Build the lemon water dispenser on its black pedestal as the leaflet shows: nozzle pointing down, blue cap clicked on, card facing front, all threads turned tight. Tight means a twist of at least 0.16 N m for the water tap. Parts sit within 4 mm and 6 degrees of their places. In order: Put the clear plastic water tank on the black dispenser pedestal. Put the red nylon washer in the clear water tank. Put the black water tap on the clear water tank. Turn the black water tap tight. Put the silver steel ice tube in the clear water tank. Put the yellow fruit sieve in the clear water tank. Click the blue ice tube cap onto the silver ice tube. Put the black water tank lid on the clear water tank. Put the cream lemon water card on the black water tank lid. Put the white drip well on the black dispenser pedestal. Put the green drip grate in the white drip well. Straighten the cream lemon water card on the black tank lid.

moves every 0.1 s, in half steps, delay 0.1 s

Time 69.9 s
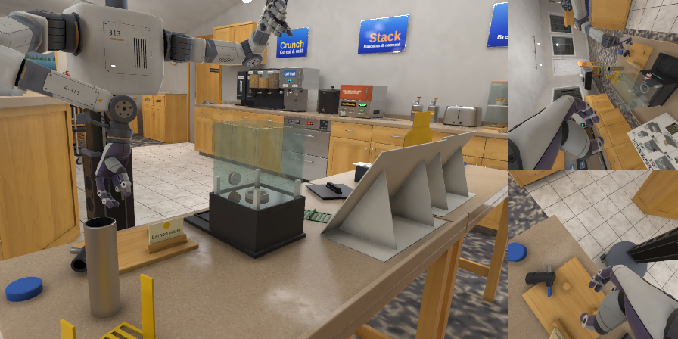C514 R416569453543580458423557530048t515515624i524578625m506578625r490540566l479539559e351485436 L524455539552565445573500569025t515473624i524433625m506433626r490460566l479461559e496462647

R468506456484478531500
R472508451484478531500
R476512447484478531500
R483518442484476531500
R490522435484478531500
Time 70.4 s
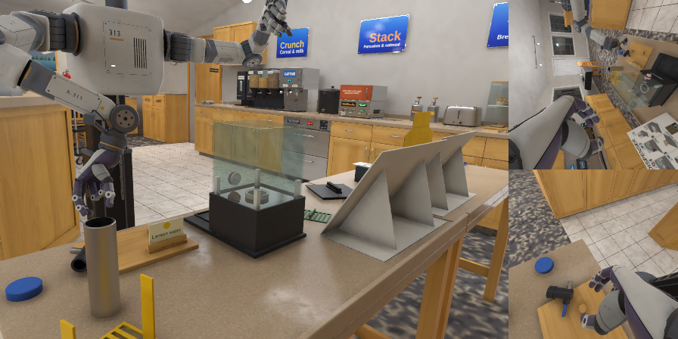C514 R409572440529584455407536506048t515515624i524578625m506578625r490540566l479539559e356483436 L524455539552565445573500569025t515473624i524433625m506433626r490460566l479461559e496462647

R499526428485480528500
R508530425486482524500
R510528437490484519500
R509520451492488515500
R505512475495494509500
